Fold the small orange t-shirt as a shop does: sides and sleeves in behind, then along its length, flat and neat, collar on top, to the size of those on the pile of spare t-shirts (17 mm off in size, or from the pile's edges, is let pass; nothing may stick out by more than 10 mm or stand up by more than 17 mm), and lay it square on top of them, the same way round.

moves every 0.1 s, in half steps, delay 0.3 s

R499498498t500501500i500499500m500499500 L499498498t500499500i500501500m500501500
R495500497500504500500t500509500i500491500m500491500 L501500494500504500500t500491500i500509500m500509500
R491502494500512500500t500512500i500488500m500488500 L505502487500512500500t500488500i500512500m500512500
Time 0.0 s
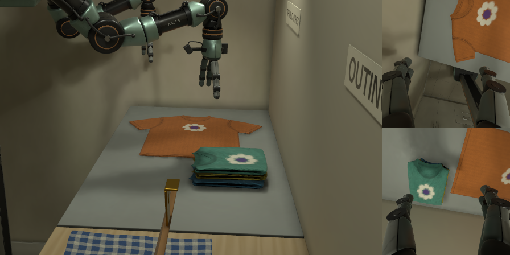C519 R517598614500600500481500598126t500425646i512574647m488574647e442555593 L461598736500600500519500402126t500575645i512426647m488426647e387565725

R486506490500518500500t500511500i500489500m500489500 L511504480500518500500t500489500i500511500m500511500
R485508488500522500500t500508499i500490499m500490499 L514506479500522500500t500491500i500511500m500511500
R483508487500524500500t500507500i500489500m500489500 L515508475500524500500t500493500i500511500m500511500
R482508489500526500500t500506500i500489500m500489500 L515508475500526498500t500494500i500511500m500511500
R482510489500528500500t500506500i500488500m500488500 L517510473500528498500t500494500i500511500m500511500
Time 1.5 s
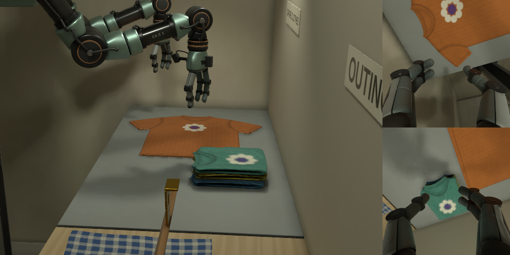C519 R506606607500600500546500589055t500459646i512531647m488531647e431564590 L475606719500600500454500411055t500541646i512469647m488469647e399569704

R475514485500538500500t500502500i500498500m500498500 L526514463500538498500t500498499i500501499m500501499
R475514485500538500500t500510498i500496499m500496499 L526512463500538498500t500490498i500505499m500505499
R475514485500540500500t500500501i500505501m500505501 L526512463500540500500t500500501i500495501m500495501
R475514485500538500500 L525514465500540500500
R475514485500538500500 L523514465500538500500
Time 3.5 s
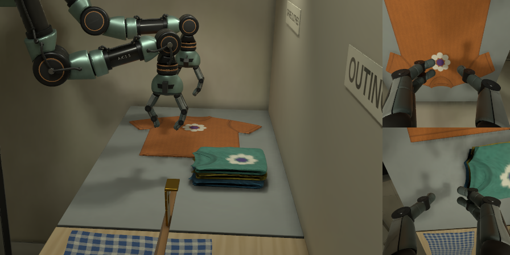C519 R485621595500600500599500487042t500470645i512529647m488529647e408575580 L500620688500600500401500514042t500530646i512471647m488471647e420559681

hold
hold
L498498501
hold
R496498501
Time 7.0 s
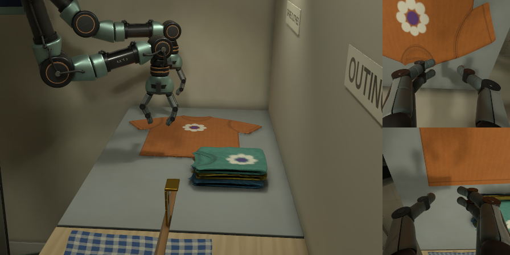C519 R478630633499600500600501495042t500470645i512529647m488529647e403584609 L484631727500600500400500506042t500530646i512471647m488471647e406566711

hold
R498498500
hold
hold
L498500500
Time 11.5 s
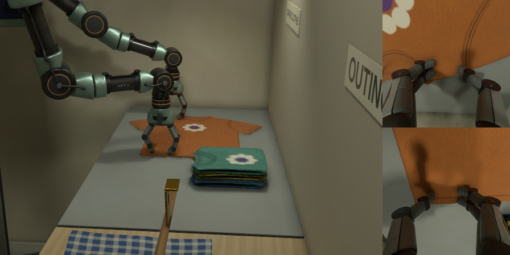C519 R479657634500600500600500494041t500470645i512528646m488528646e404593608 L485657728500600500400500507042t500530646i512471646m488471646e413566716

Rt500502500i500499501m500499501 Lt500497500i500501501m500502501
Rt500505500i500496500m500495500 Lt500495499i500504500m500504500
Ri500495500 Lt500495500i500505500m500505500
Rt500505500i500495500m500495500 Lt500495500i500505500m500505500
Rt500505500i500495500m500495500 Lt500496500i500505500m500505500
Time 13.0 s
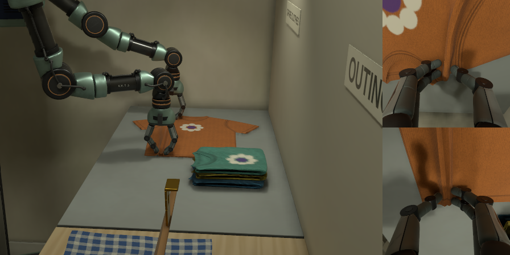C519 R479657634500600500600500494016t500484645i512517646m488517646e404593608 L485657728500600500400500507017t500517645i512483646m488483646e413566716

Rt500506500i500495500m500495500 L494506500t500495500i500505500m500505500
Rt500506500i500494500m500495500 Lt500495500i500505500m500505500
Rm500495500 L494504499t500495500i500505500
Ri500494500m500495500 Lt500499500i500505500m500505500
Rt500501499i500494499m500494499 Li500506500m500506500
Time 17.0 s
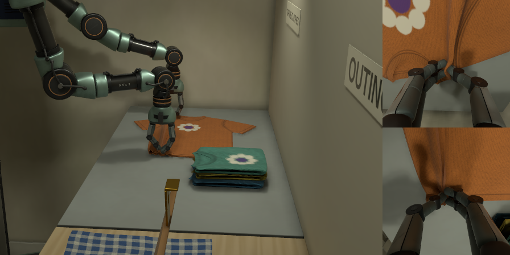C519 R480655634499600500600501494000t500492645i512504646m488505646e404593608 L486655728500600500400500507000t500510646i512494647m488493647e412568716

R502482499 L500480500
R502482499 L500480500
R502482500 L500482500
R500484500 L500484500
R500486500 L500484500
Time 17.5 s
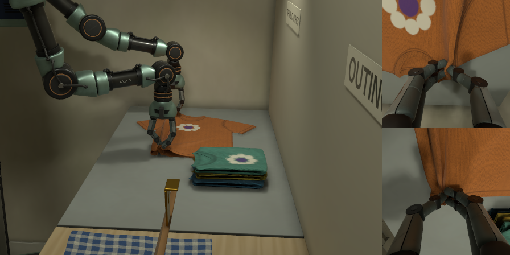C519 R480650634499600500600501494000t500492645i512504646m488505646e405593608 L486650728500600500400500507000t500510646i512494647m488493647e411569715

R500488498 L498488500
L498492500
R498496500
hold
hold
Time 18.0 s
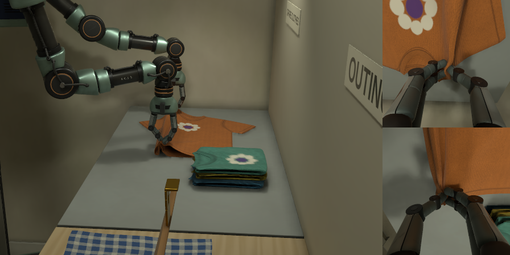C519 R481647634499600500600501494000t500492645i512504646m488505646e406592609 L487647728500600500400500507000t500510646i512494647m488493647e410570714

hold
R502492499500498498500 L493492502499498498500
R509484498500494494500 L489484503495494495500
R513476499500492494500 L484478504494492492500
R512472501500492494500 L484470504494492492500
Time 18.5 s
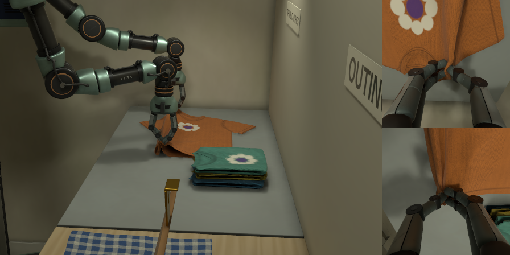C519 R481647634499600500600501494000t500492645i512504646m488505646e406592609 L487647728500600500400500506000t500510646i512494647m488493647e410570714

R516466502500492492500 L487466503494492492500
R518464503500492492500 L489464503494492492500
R520462503500490492500 L487464503494492490500
R520460503500490492500 L485460502492492490500
R519458505501490490500 L485458502492490490500
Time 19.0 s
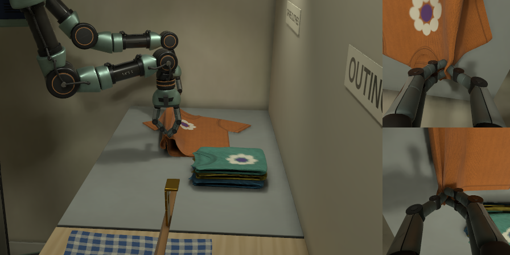C519 R485641634505600500600495500000t500492645i512504646m488505646e407592609 L484641729506600495400506500000t500510646i512494647m488494647e403577714

R521454505501488490500 L484454504493490488500
R523452506501488490500 L485454502493490488500
R524452504501488490500 L483452502493490488500
R524452504503488488500 L485452502493490488500
R523452506503488488500 L483452502493490488500
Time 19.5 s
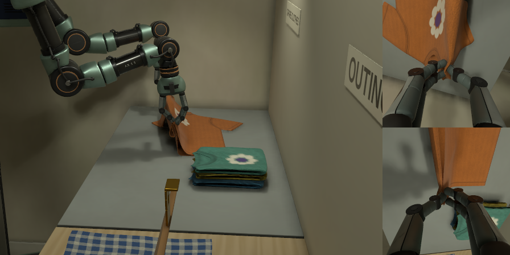C519 R491630636514599501598486511000t500492645i512504646m488505646e409591611 L481629730518598490402517490000t500510646i512494647m488494647e395582714

R525448506503488488500 L484448500493488486500
R525450506501488490500 L482450499493490486500
R527446507501486488500 L482448499494490484500t500474485
R525448508503486488500 L484450498494490484500
R525446508505486489500 L484448498494490484500
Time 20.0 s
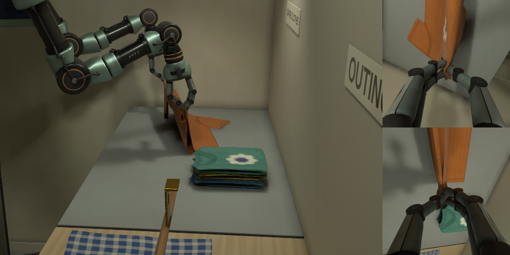C519 R499617637523597506595476521000t500492645i512504646m488505646e414590612 L478617730530594486406527479000t500510646i512494647m488494647e388586714

R525448508505488489500 L484448498493490486500
R525448508503488488500 L485448496495492486500
R524450510503486488500 L485450496496492484500
R526448511505486489500 L483450496496492484500
R524450510505488489500 L485450496498492485500
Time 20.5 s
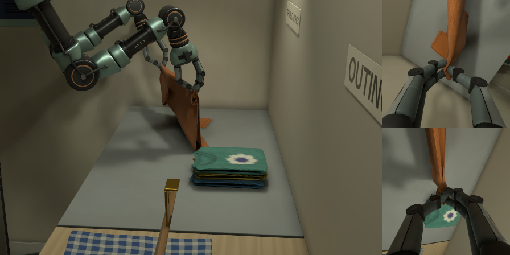C519 R506604640532594511589466531000t500492645i512504646m488505646e420587612 L474603729544588485413539469000t500510646i512494647m488494647e382589716

R522450510505488489500 L485452494498492485500
R522452510504488491500 L485452494498492485500
R522452510504488491500 L485452494498492485500
R520454509504488491500 L487456495499492487500
R518458509504490491500 L489458495499494487500
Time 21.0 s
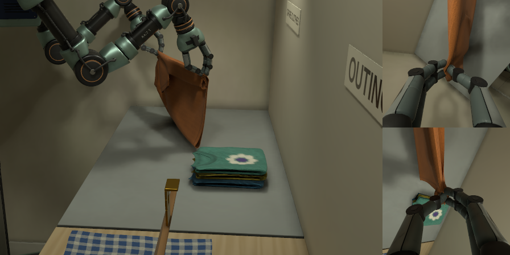C519 R513591643539590519581457540000t500493645i512504646m488505646e427584612 L471591728557581486422549462000t500509646i512494647m488494647e377591716

R518458509506490491500 L487458493499494487500
R516462510506490493500 L487462493501496490500
R516462508504490493500 L489464493501496490500
R515464508504490493500 L491466494501496490500
R515466508504492493500 L491468496501494490500
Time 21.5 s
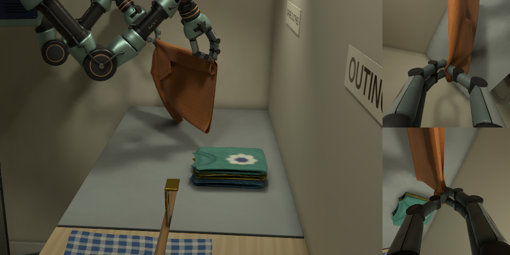C519 R519580646543586527573449545000t500493645i512504646m488505646e434580611 L468579727567573489431558457000t500509645i512494647m488494647e375592714

R513470507503494495500 L491472496500496492500
R509474506503494495500 L491474496500496492500
R503486503 L495484497
hold
R498498500
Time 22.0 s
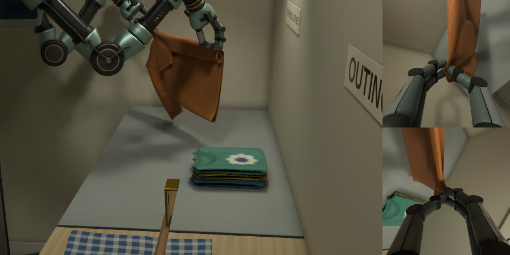C519 R523571649545583533567444549000t500493645i512504646m488505646e439576611 L466572726573568492437563455000t500509645i512494647m488494647e375592710

hold
hold
hold
hold
hold
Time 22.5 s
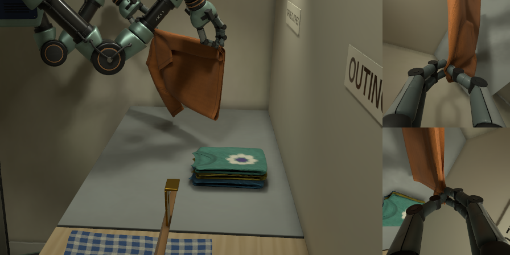C519 R524570649546582534566443549000t500493645i512504646m488505646e440575610 L466570725574567493438564454000t500509645i512494647m488494647e375592709

hold
B499498501
B497490504
B493477509
L496496493 B490463514
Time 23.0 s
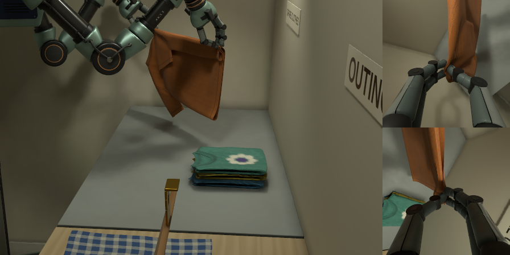C519 R524570649546582534566443549000t500493645i512504646m488505646e440575610 L466570725574567493438564454000t500509645i512494647m488494647e375592709

R498498485 B486451518
B484444520
B483438523
B484438523
B484440523
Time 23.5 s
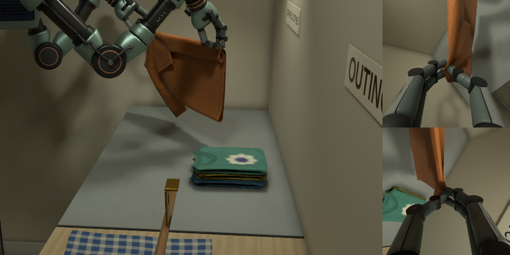C519 R524570640544582536564443552000t500493645i512504646m488505646e442575599 L463570714575567496440564451000t500509645i512494647m488494647e374592695

B484445521
B486453518
B490463514
B493474510
B496487505
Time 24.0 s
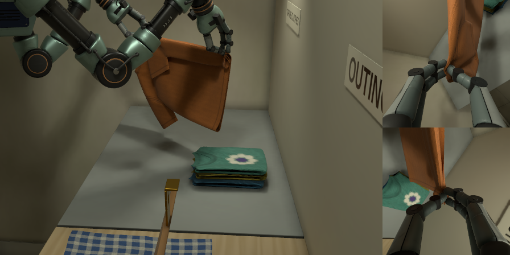C519 R526571622541582539560443556000t500493645i512504646m488505646e448575574 L460570691575567502444564447000t500509645i512494647m488494647e372592664

hold
hold
L495498505
hold
hold
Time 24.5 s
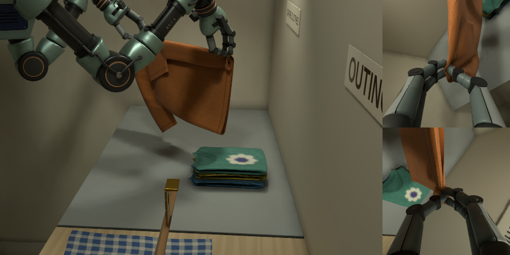C519 R528571615540582541558443558000t500493645i512504646m488505646e451575565 L460570682574567504446564445000t500509645i512494647m488494647e371592653

hold
hold
hold
hold
hold
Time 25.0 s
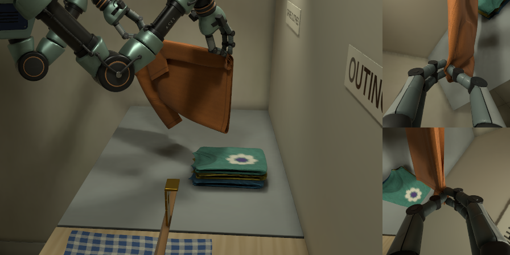C519 R527570615540582540558443558000t500493645i512504646m488505646e451575565 L459570682574567504446564446000t500509645i512494647m488494647e372592652

R492498498500498500500 L491498496497500503500
R486498497502496500500 L483498494492500506500
R482500497 L477498494490498508500
R480498499502496500500 L472498495487498509500
R477498500503494503500 L470498494485500511500
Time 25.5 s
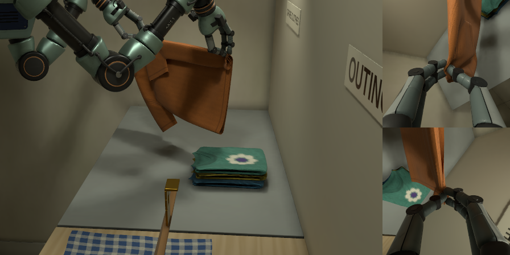C519 R527571616540582541558443559000t500493645i512504646m488505646e450575565 L458570682573568503445562444000t500509645i512494647m488494647e372592653

R476500498503494503500 L469498494483500510500
R474500497503494503500 L467498493482498512500
R472500497503494503500 L465498493482498512500
R472498497503494503500 L465500491481498512500
R473500499503492503500 L463500491480498513500
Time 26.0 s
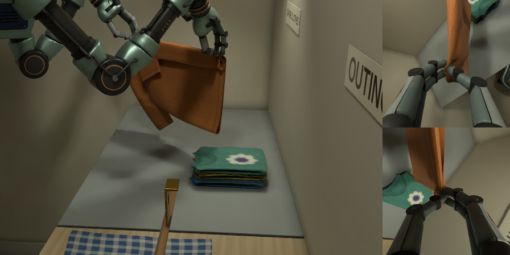C519 R522571615537582544556442559000t500493645i512504646m488505646e449577563 L452571681568573496441551438000t500509645i512494647m488494647e369591664

R473498499503492503500 L463500491480498513500i500521489
R474500497503494503500 L467498492481500512500
R474500497503494503500 L467500492481498510500
R474500497503494503500 L467500493481498510500
R476498498504494501500 L471500493483498508500
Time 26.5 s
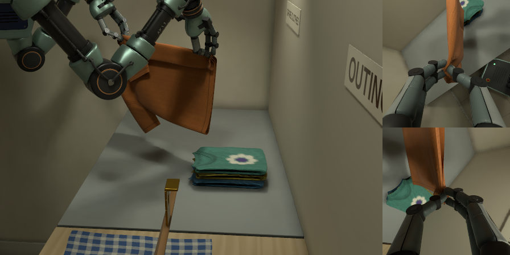C519 R514571615531581549554442561000t500493645i512504646m488505646e447580560 L442571678559579484438531428000t500509645i512494647m488494647e361588679

R480500499502494500500 L475498494485498509500
R482500497501494502500 L477498492486500507500
R486498498 L481498495488500507500
R490498498 L486498497
hold
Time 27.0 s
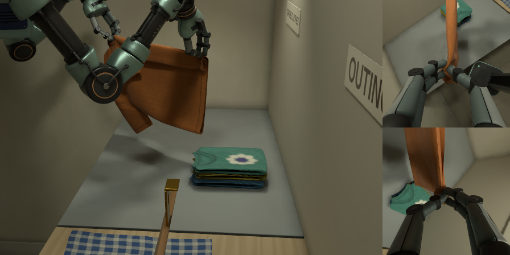C519 R508572616528580553552441563000t500493645i512504646m488505646e444582558 L435571676552581473437515423000t500509645i512494647m488494647e350582694

hold
hold
hold
hold
R501498496 L500500498
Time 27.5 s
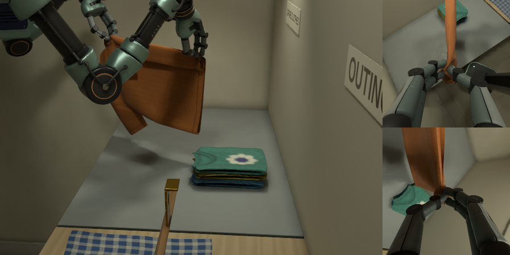C519 R507572615526581553552442563000t500493645i512504646m488505646e444582558 L433571676550581469437510423000t500509645i512494647m488494647e346578699

hold
R499498496502500500500
R499498498
hold
hold
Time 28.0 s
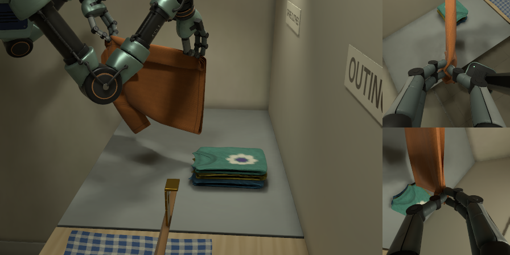C519 R507572615526581553552442563000t500493645i512504646m488505646e444582558 L433572676550581469437510423000t500509645i512494647m488494647e346579698

hold
L498498500
hold
hold
hold
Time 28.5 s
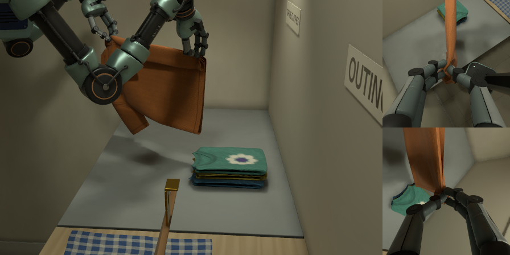C519 R507572615526580554552441562000t500493645i512504646m488505646e444582557 L433572676550581469437510423000t500509645i512494647m488494647e346579698

hold
hold
hold
hold
R499500498
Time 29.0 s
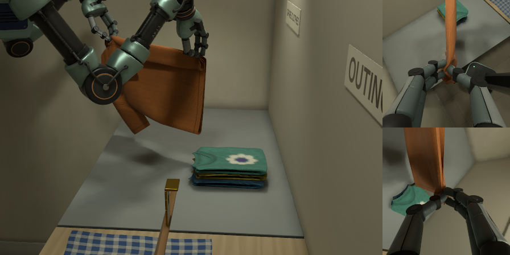C519 R507572615526580554552441562000t500493645i512504646m488505646e444582557 L433572676550581469437510423000t500509645i512494647m488494647e346579698

R500504500498500500500 L498504500502500499500
R503510505 L500510502505498497500
R504514507498500501500 L501514504507498498500
R504516507496500501500 L503516505509498498500
R506518510496500501500 L505518505509498496500
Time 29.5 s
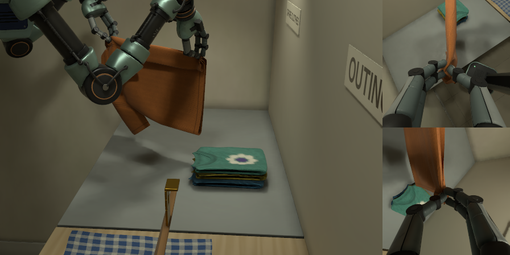C519 R507572615526581553552442563000t500493645i512504646m488505646e444582557 L434572676551581470437511423000t500509645i512494647m488494647e346579697

R508518510496500501500 L504518507511498497500
R507518512496500499500 L504520507511498497500
R509518513496500499500 L506520508511498499500
R511520513 L508520510511498499500
R513520516498500500500 L507520512510498501500
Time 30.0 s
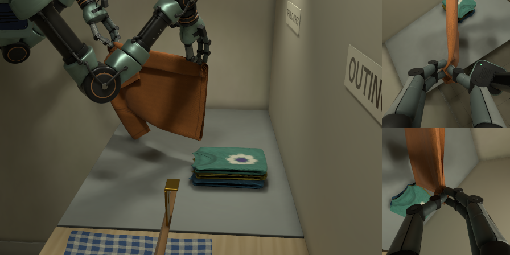C519 R510578618525583550553445565000t500493645i512504646m488505646e442582562 L435577678553582478439519423000t500509645i512494647m488494647e346583691

R513520516 L507520512512496501500
R514520518499500498500 L509518515514496502500
R515520520 L513518516514496503500
R517520523498498500500 L514520518515494504500
R518520525 L516520519515494504500
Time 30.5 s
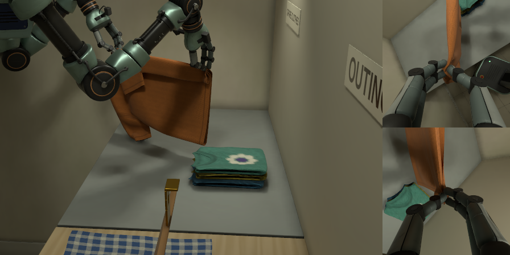C519 R513583623525584548552446566000t500493645i512504646m488505646e441582566 L438583682554583487441527424000t500509645i512494647m488494647e348588682

R518520525 L515520520515494506500
R518518527499500498500 L515518520515492506500
R520518528 L515518522515492506500
R520518528 L517518523515492506500
R522518528499500498500 L519520523515494506500
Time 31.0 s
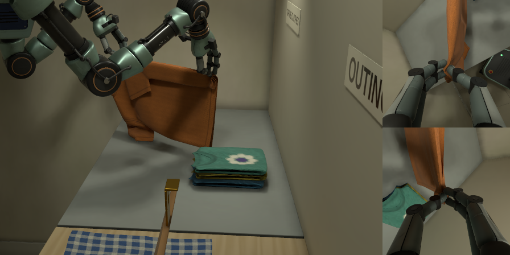C519 R518589630525584547551447567000t500493645i512503646m488505646e441579570 L442589688550586501443534425000t500509645i512494647m488494647e356592669

R522520528 L519520523513494507500
R520520528 L518520525511494507500
R518520527499500498500 L518520527509494504500
R518518527 L518520527507496504500
R518520527499502496500 L518520527505498503500
